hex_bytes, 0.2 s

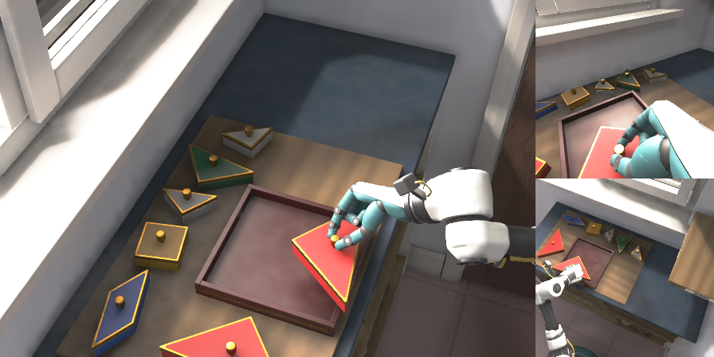R 113 959 787, -59 76 -28, -42 0 91, 3, tips 17 34 124, 16 58 126, 6 45 62, -10 43 56, -22 42 51. Base. Camera 1084, 0 72 69, 100 0 0

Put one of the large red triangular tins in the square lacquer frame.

7A187E87A6E87F1927FFF800800800800800800800800800800800800800800800800800800
